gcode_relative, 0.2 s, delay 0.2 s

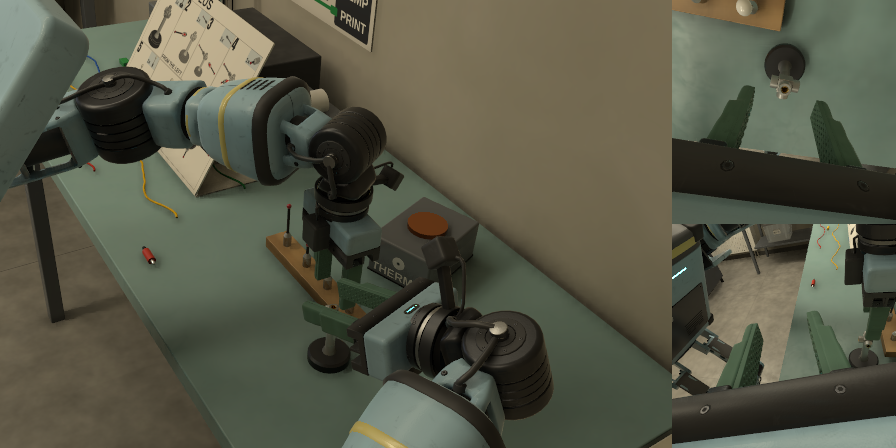R 564 -102 247, -45 85 -27, 88 47 0, 42. L 630 51 133, 1 1 -100, 19 -98 -1, 54. Base. Camera 326 -667 779, 31 75 -58, 94 -33 8

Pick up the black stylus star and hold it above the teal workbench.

T2 G91 G1 X-0.6 Y-0.4 Z-7.8
